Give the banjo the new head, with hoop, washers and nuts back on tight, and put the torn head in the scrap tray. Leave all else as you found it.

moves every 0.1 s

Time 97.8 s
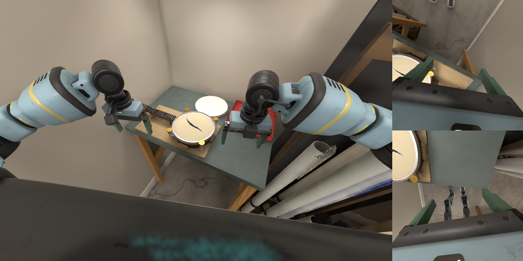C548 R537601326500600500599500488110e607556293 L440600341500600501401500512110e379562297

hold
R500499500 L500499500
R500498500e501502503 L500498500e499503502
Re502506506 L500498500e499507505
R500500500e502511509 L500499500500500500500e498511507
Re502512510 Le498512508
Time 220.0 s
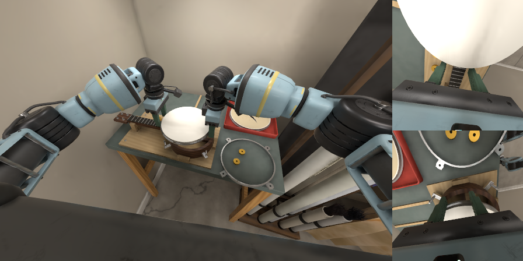C548 R516608347502600500474500403053e577550300 L461607363499600500476500403052e407565310

R512501489500500502500 L522501488
R506508493 L515508492
R499513497 L508514496
R495510500 L505511498
hold
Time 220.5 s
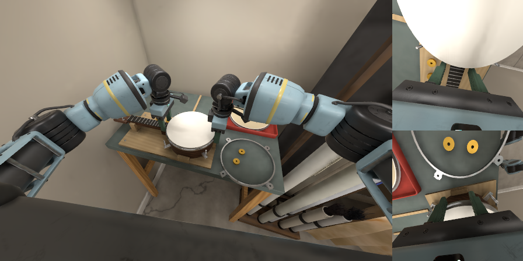C548 R520612344501600500474500403053e582552299 L465611360498600499475499403052e409568310

R496499500
hold
hold
hold
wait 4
R495504500 L504505498
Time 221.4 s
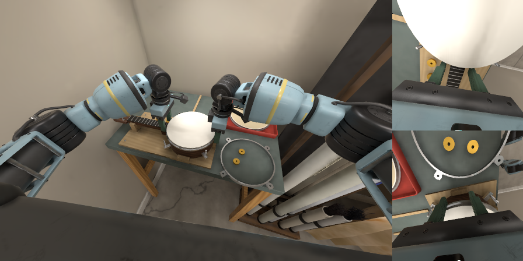C548 R520613344501600500474500403053e582552299 L465611360498600499475499403052e409568310

R494508499 L503509497
R494509499 L504509497
R495506500 L505506498
R496505500 L505506498
R496504500 L505505498
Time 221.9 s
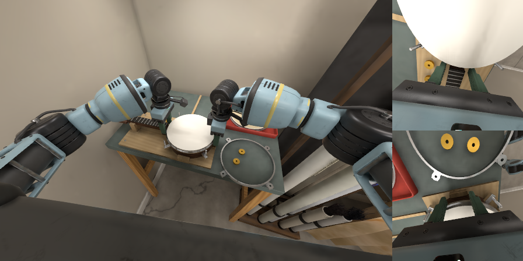C548 R520617343501600500474500403053e582554299 L465615359498600499475499403052e409570309

R496504500 L505505498
R495504500501500501500 L505504499
hold
hold
hold
R498500500 L503501499
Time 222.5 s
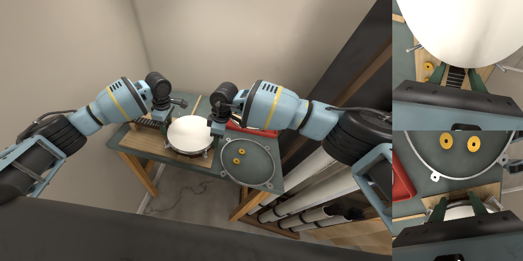C548 R520618343501600500474500404053e582555299 L465617359498600500475499403052e409571309

R501500499 L501500500
R503500499 L499500501
R504497499 L497497502
R503485499 L497486501
R502474500500499500500 L499475500500504500500
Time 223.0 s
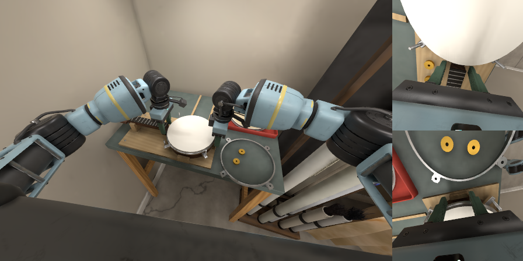C548 R521615343500600500474500403052e584554298 L464614360500600499475499403052e408570309

R502476499500494500500 L503475499500523500500e499484504
R504485496500489500461 L507483498500544500503e501485505
R510491493500488500500 L514491497500554500500e507490505
R517494490500488500500 L522495495500556499500e512493505
R521497487500487500500 L527497493500557499500e516494506
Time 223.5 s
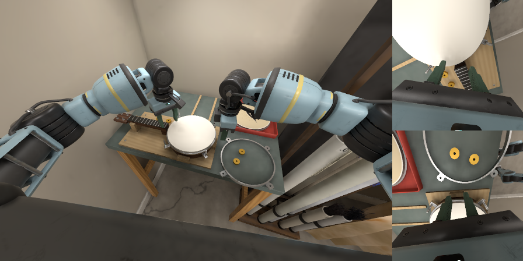C548 R526607340500600501492501400021e590549296 L470606358500600500415500448055e411564311

R522500485499487500500 L527500493500557500500e517495506
R521501485499487500500 L527501493499556500500e518496506
R521501486500487500500 L527500493499556500500e518496505
R521501486500487500500 L527501493500556499500e519496505
R521500486500487500500 L528501493500556499500e519495504
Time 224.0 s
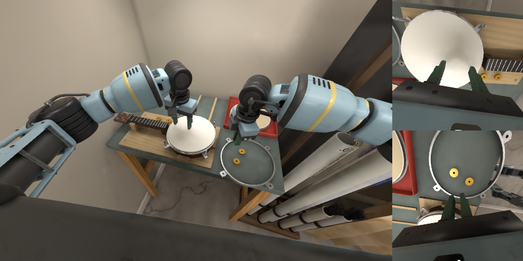C548 R537607332500600501517501401013e603549290 L485606355500600500413500550055e420561314

R521501486500488500500 L527501493500556500500
R521501486500488499500 L527500493500556500500
R521501486499487499500 L527500493500557499500
R521500486499487500500 L527501493500557499500
R521500486500487500500 L527501493500556500500e522493502
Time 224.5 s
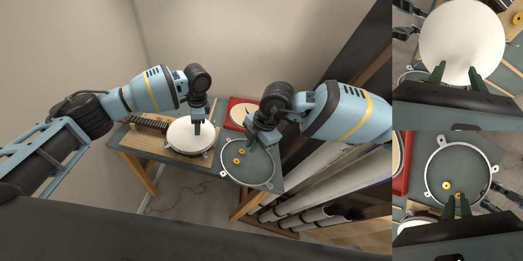C548 R548608326500600500538500407013e614549283 L499606352500600500491500600055e432559316

R522501486500487500500 L527500493500556500500e523492502
R522501486500488500500 L527500493500556500500e523494500
R521501486500488500500 L527501493500556500500e524496499
R521500486500487500500 L527500494500556499500e524494499
R521501485499487500500 L527501493499556499500
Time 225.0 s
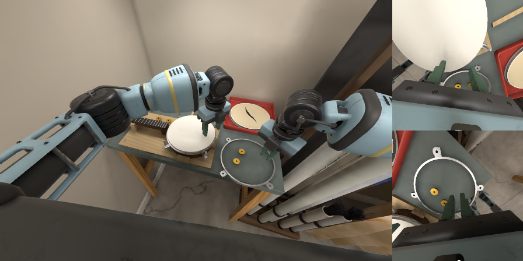C548 R561608317500600501561501421013e625549272 L515607348500600500588500548055e445556316

R521500486500487500500 L527500493500556500500
R521501486500487500500 L527500493500557500500
R519501488500488499500 L525500494500557499500
R515500490500489499500 L520501495500552499500
R508500494500493500500 L511500497500532500500
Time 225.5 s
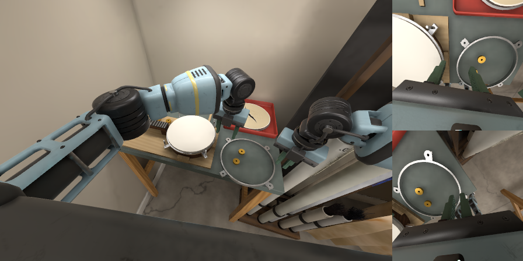C548 R571608310500600500578500437013e632549262 L529607344500600500586500448055e458555314

L504500499500512500500
hold
hold
hold
hold
L499500499
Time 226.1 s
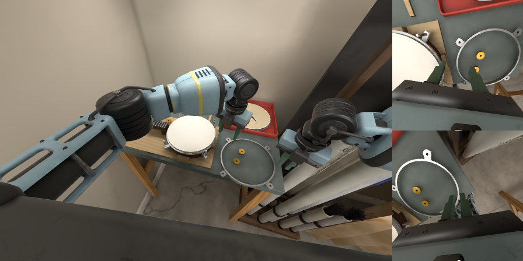C548 R572608310500600500579501439013e633549261 L530607344500600500580500440055e459554314

hold
hold
hold
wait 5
R500514500499499500507 L500514499500500500465e499504500
R500528500e498508502 L500528498e500511499
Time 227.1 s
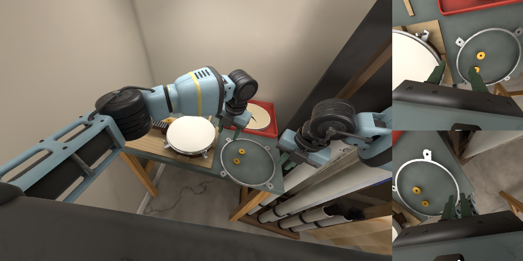C548 R572610310500600500579500439016e633549262 L530609344500600500580500440055e459555314

R500534500 L500534498
R499530500500499499500 L501531499
R499526499 L500526499
R500519500 L500519499
R501514500 L500514500
